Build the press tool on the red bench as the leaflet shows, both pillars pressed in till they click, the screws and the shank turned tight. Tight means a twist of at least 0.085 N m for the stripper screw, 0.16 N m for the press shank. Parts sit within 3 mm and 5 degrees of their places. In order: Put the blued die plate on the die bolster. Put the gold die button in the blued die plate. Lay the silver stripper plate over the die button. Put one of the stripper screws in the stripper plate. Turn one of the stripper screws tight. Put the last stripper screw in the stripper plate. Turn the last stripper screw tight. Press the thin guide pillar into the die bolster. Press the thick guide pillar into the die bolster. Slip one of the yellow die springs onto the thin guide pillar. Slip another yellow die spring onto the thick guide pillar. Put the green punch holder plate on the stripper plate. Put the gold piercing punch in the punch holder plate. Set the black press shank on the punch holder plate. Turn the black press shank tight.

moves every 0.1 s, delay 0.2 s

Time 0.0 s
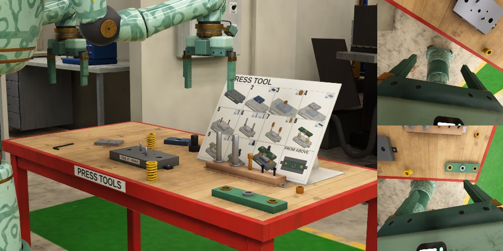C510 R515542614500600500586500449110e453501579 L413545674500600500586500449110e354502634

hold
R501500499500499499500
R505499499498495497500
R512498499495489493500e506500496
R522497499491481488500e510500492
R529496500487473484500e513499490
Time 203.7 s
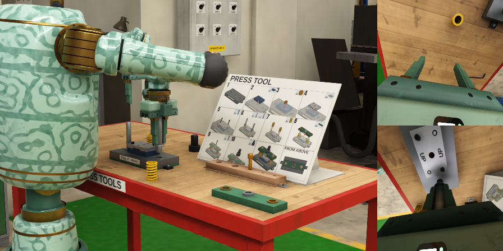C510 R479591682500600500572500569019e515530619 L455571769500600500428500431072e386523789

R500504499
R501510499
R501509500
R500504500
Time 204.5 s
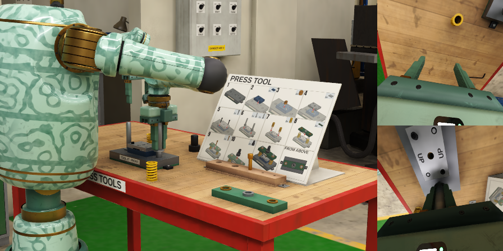C510 R479595683500600501572499569019e514533619 L455571769500600500428500431072e386523789

R500499500
hold
R500500500
R500505500
R500511500
R500511500
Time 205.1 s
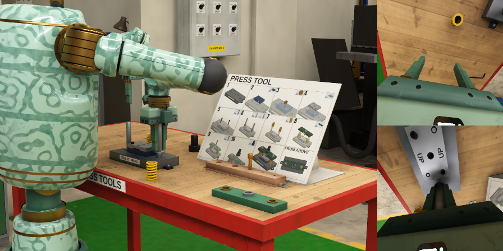C510 R479595682500600501572500569019e514534619 L455571769500600500428500431072e386523789

R500508500
R500507500
R500510500
hold
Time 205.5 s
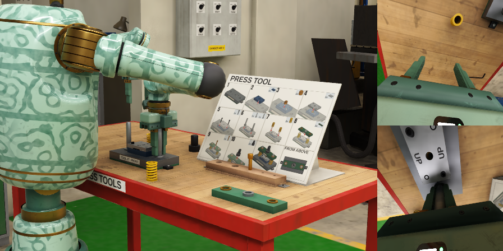C510 R479599682500600501572499569019e514537619 L455571769500600500428500431072e386523789

R500509500
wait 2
R501506500
R501503500
R501499500
R501496500
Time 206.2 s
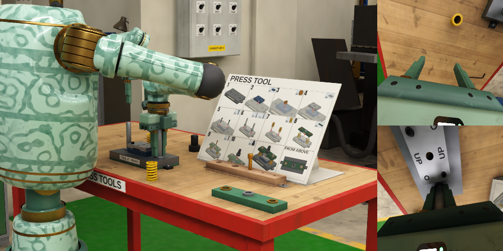C510 R479600682501600502572498569019e514537619 L455571769500600500428500431072e386523789

hold
R501495500
hold
hold
R501496500499500501516 L500500500500500500486
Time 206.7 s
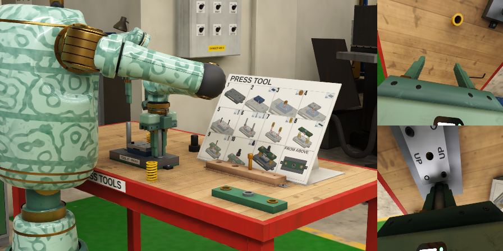C510 R479600682501600501572498569019e514537619 L455571769500600500428500431072e386523789

hold
hold
hold
R499492500 L502503495
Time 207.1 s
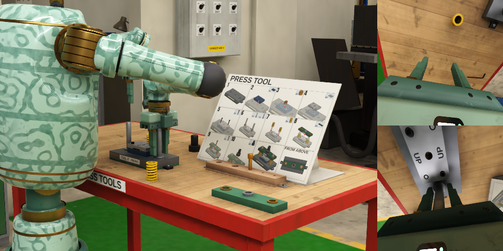C510 R480599683500600501572499569035e514536619 L456571769500600500428500431058e386523789

R499478500 L506509487
R500464500 L511517477
R500454499e505467502 L516524469
R500455499e503468502 L519528465
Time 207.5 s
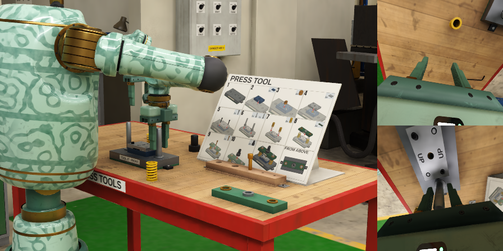C510 R479592683500600501572499569035e515533619 L458574766500600500428500431058e388524789

R500464500e502473501 L520528464
R506476486e503481485 L516524468
R517484460e505489454 L512518476
R525490442e502496432 L507510485
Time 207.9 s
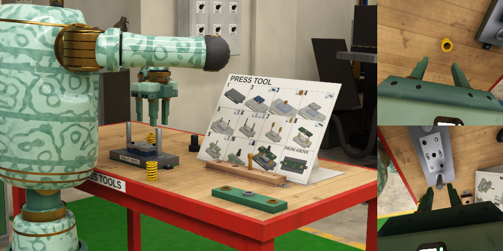C510 R480575682500600501572499569035e516520620 L466586751499600500428500431058e401531786

R527495436e495501423 L503503493
R526498437
R524499440
R521500448
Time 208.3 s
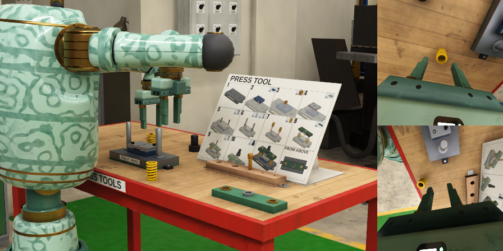C510 R491571658500600502572499569035e517517593 L469590746500600500428500431058e406535783

R516500461
R510500476
R505500490
hold
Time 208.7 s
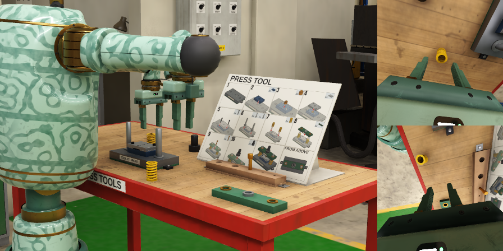C510 R499571638500600501572499569035e508518567 L469590746500600500428500431058e406535783

hold
hold
L500511496
L499523494
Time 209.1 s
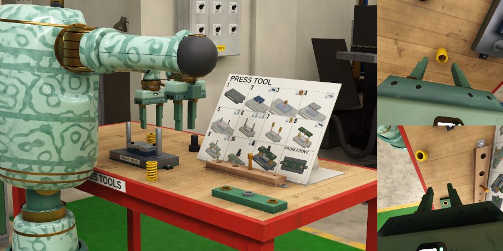C510 R500571637500600500572500569035e506518564 L469590746500600500428500431058e406535783

L499527496
L499524499
L499515500
hold
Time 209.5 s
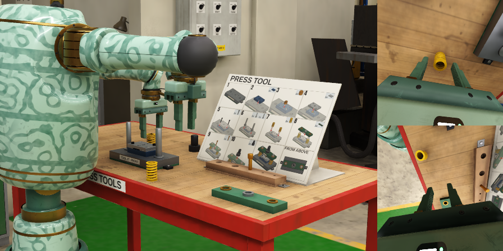C510 R500571637500600500572500569035e506518564 L469599745500600500428500431058e406540782

hold
hold
L500499500500500500460
L500499500500500500460
L500500499500500500460
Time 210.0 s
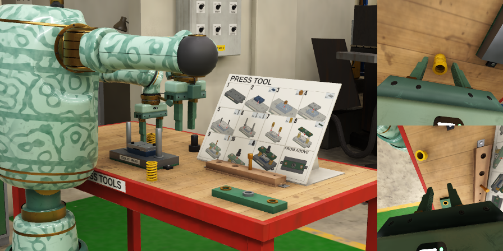C510 R500571637500600500572500569035e506518564 L468602745500600500428500431058e406542781

L500500499500500500490
L499498500500500500490
L499493500500500500490
L499488498
L497483494500499500500
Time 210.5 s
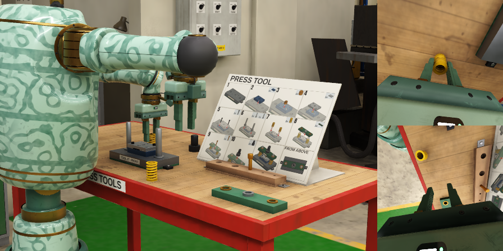C510 R500571637500600500572500569035e506518565 L468601745500600500428500431031e406542781

L493475485500496500500
L487465473500493500500
L482458464500492500500
R499500499 L479456459500491500500
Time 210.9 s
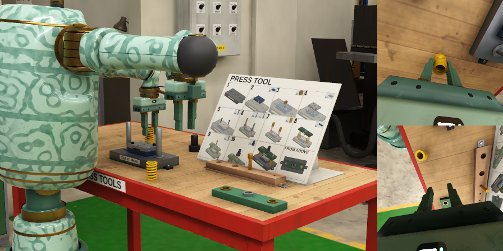C510 R500571637500600500572500569035e506518564 L467594742500600500430500429031e407537782

L478458457500490501500
L478460457500490501500
L482466464499491501500
L486475473499493501500
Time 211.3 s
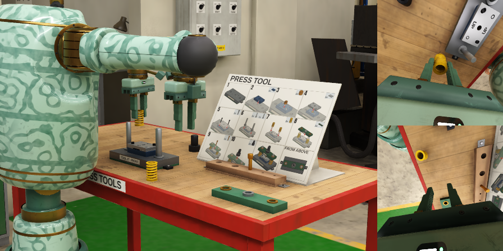C510 R500571637500600500572500569035e506518564 L459576725501600501440501420031e414524782

L491485484
L496494493
L499498498
L500499500500499500500
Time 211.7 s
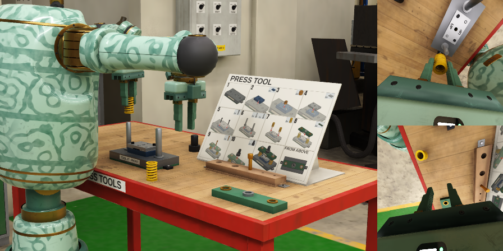C510 R500571637500600500572500569035e506518564 L453565713501600500448501415031e422512778

hold
hold
B499502495
B496508482
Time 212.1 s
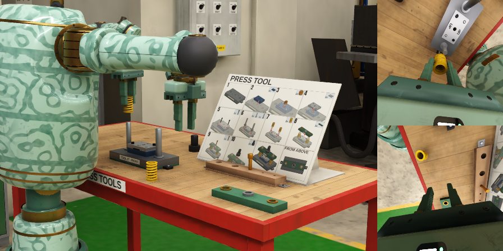C510 R500571637500600500572500569035e506518564 L453565712500600500449500414031e422512778

B493515465
R498499501500500500500 B491522450
B489526441
R499499500 B489526440
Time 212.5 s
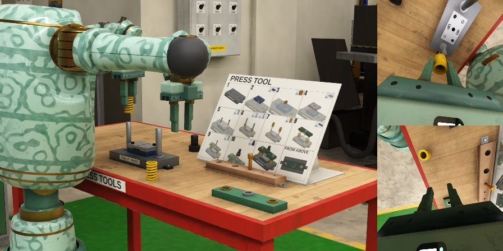C510 R496571633500600500576500565035e498518561 L453565711500600500444500417031e426512779

B490523446
B492518458
B495510476
hold
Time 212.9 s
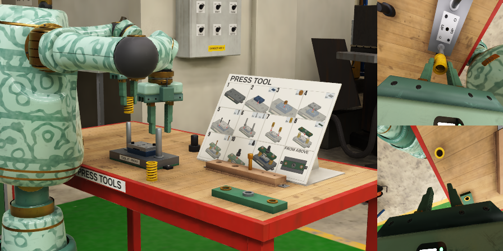C510 R482571624500600500586500551035e472518552 L453565709500600500431500428031e438512779

hold
hold
hold
hold
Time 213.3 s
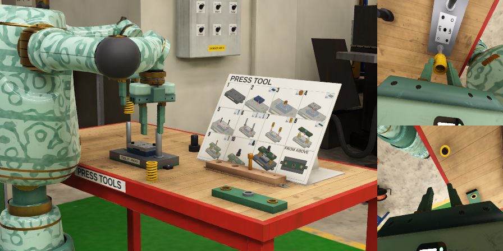C510 R479571622500600500588500547035e466518551 L454565708500600500428500431031e442512779

hold
R500500500
hold
hold
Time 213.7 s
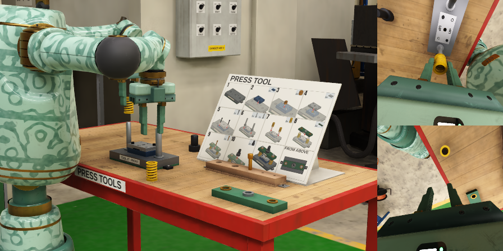C510 R479571622500600500588500547035e466518551 L454565708500600500428500431031e441512779

L499507500
L498514500
L498515500
L498513501
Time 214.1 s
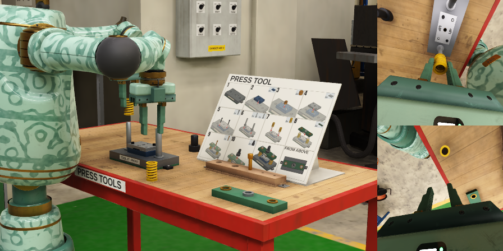C510 R479571622500600500588500547035e466518551 L453567708500600500428500431031e441513779

L499509500
L499506500
L499504500
L500504500
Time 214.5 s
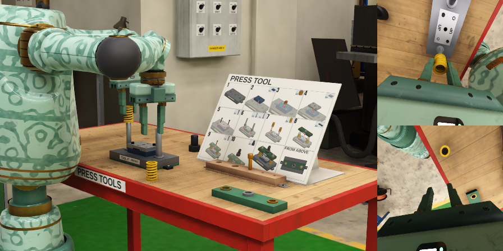C510 R479571622500600500588500547035e466518551 L453572708500600500428500431031e441517779

L500502500
hold
hold
L499510500
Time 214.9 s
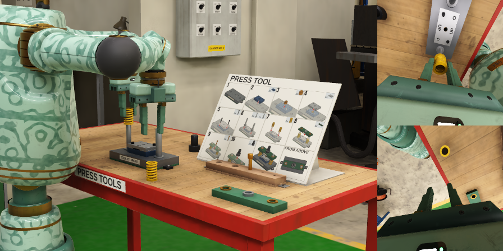C510 R479571622500600500588500547035e466518551 L453574708500600500428500431031e441519779

L499521500
L500527500
L500530500e496528500
L499529500
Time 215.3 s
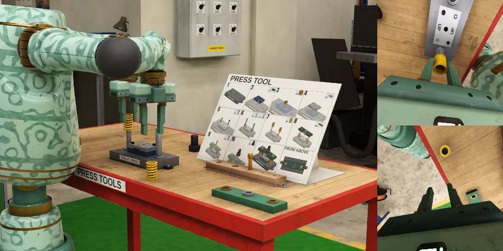C510 R479571622500600500588500547035e466518551 L453580708500600500428500431031e441522779

L499525500
L499518500
L499511500
L500504500
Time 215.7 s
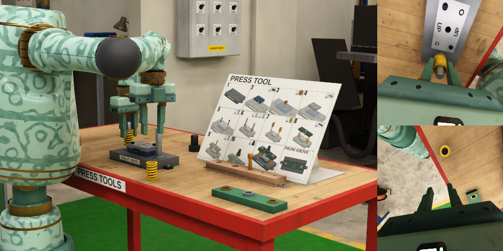C510 R479571622500600500588500547035e466518551 L453592708500600500428500431031e439533779

hold
L500500500
hold
R500500500500500500523 L500500500500500500515
hold
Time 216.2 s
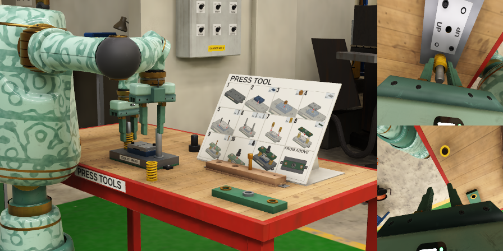C510 R479571622500600500588500547035e466518551 L453594708500600500428500431031e439535779

hold
R499499500
R499501502 L499498500
R498509511 L499487500
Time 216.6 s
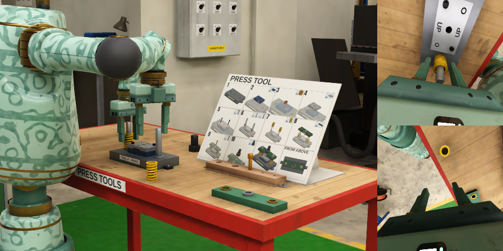C510 R479571622500600500588500547058e466518551 L453594708500600500428500431046e439535779

R497520522 L500473500
R496530533 L501465500
R495536540 L501463502
R495531535 L504469509
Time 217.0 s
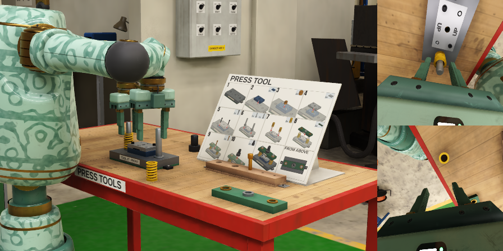C510 R478577629500600500588500547058e470520555 L453586708500600500428500431046e440531779

R496522525 L510478518e488487513
R497511514 L518486532e477496522
R499504505 L525490545e470499526
L529494553
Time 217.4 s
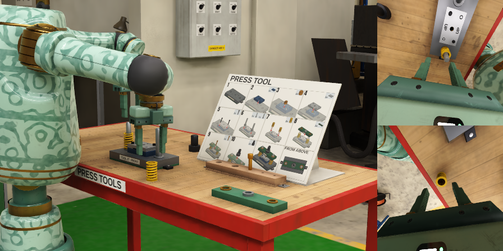C510 R476589642500600500588500547058e479529569 L456574714500600500428500431046e438520782

L531497555
L532499557
L531499557
L530499554
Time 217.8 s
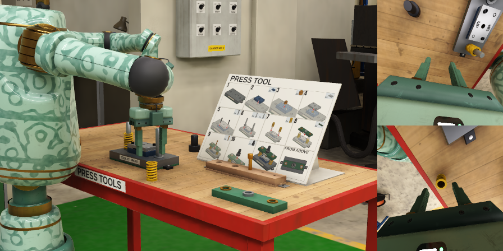C510 R477590643500600500588500547058e480530570 L469572737500600499428499431046e425521792

L528499550
L522499539
L515500527
L507500514
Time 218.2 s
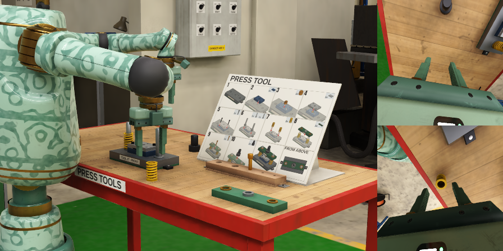C510 R477590643500600500588500547058e480530570 L481571759500600499428499431046e419522796

L502500504
hold
hold
hold
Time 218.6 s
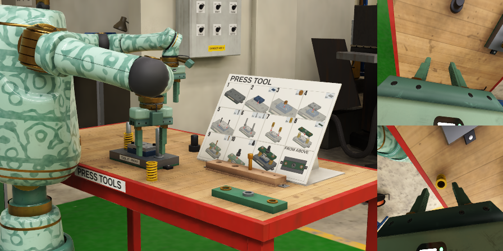C510 R477590643500600500588500547058e480530570 L484571765500600500428500431046e419522796

R500512501
R501523502499500500500
R501527502
R500524501
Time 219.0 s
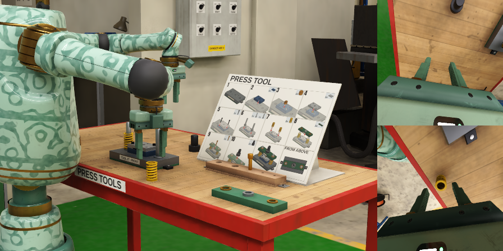C510 R477594643500600500588500547058e479531570 L484571764500600500428500431046e419522796

R499514499
R499504499
hold
hold
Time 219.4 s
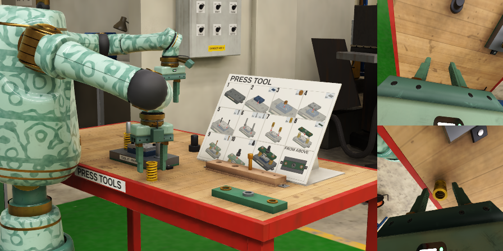C510 R477602643500600499588501547058e479537572 L484571764500600500428500431046e419522796

R500499500500500500460
R500499500500500500460
R500500500500500500460
hold
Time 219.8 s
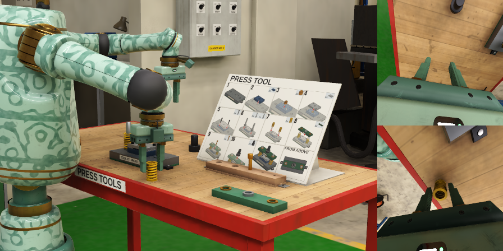C510 R477602643500600499588500547031e479537572 L484571764500600500428500431046e419522796

R499498500
R499493500
R500488500
R500484501
R500474505500499500500
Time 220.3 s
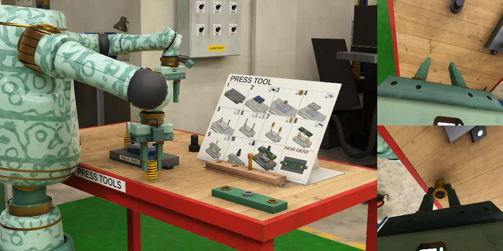C510 R477600643500600499588500547030e479536572 L484571764500600500428500431046e419522796

R501460512500497500500
R502454522500495500500
R502456533500494500500
R503462543500492500500
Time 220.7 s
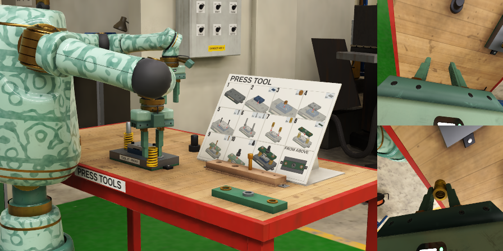C510 R477589646500600500587500549030e482529574 L484571764500600500428500431046e419522796

R504468550500490500500
R504475551500489500500
R503481548501490500500e506492549
R502490538501493499500
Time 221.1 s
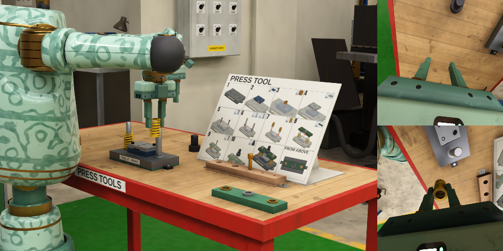C510 R478572663500600499581501559030e489517592 L484571764500600500428500431046e419522796

R501501525501495499500
R500506514501497500500
hold
hold
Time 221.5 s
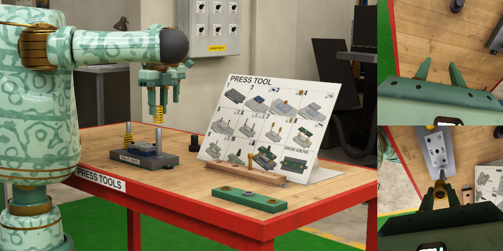C510 R479568680500600499573501568030e490515609 L484571764500600500428500431046e419522796

hold
hold
R501505501
R501509502501500500500
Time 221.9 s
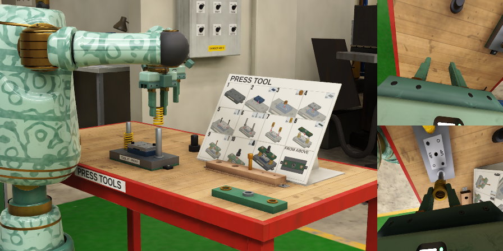C510 R479569681500600500572500569030e490516610 L484571764500600500428500431046e419522796

R501508502
R500505500
R499504499
R499504500
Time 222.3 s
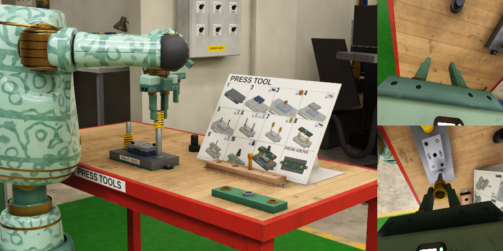C510 R480572682500600500572500569030e490519610 L484571764500600500428500431046e419522796

R500502500 L500499500
hold
hold
hold
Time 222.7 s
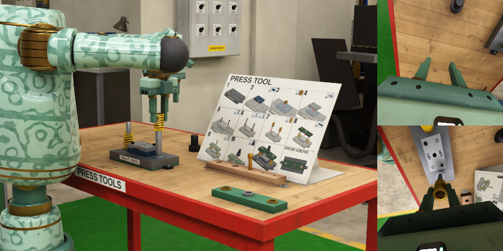C510 R479573682500600500572500569030e490520610 L484571764500600500428500431046e419522796

R500510500
R500521500
R500528500
R500530500
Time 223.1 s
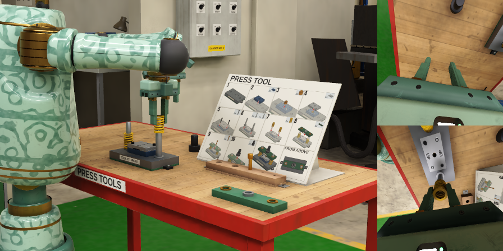C510 R479576682500600500572500569030e490521610 L484571764500600500428500431046e419522796

R500529500
R500526500e496523499
R500518500
R500511500
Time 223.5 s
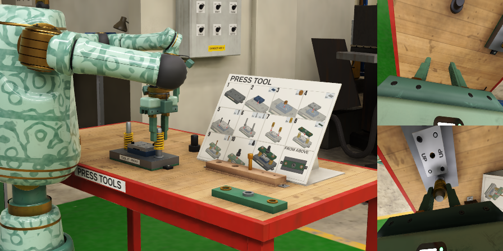C510 R479589682500600500573500569030e489530610 L484571764500600500428500431046e419522796

R500504500
hold
R500500500
hold
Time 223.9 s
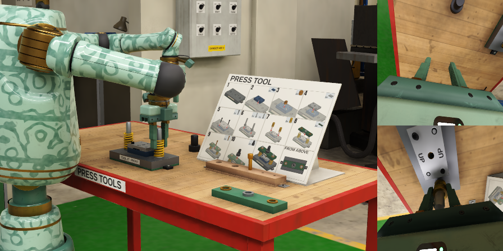C510 R480593682500600500572500569030e488535610 L484571764500600500428500431046e419522796

R500500500500500500540
R500500500500500500540
R500500500500500500536
hold
hold
